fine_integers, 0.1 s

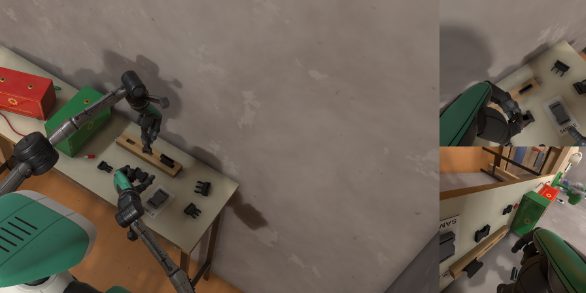R 536 47 923, 94 -4 -33, -6 96 -28, 40, tips 15 7 124, 15 81 125, 7 43 69, -10 42 61, -22 40 55. L 629 85 971, -52 -15 -84, -85 9 51, 7, tips 16 -34 125, 24 -56 126, 7 -56 126, -9 -41 58, -21 -40 53. Camera -225 -524 2455, 53 23 -82, 51 -86 9
53593,4745,92271,-2538,18956,-2332,4016,1501,701,12440,1500,8112,12550,672,4322,6929,-998,4166,6090,-2182,3995,5490,62946,8516,97051,17969,-18897,-3535,697,1578,-3380,12466,2377,-5586,12556,721,-5568,12568,-946,-4063,5791,-2132,-4034,5260

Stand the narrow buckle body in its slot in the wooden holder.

52270,1899,92922,-282,20102,-2165,5049,1489,98,12440,1487,8879,12506,621,4339,7298,-998,4095,6212,-2078,3801,5774,64816,11511,96855,19252,-20106,-3331,0,1665,-5003,11928,2164,-4831,12294,603,-4669,12143,-1046,-4155,5601,-2116,-4084,5155
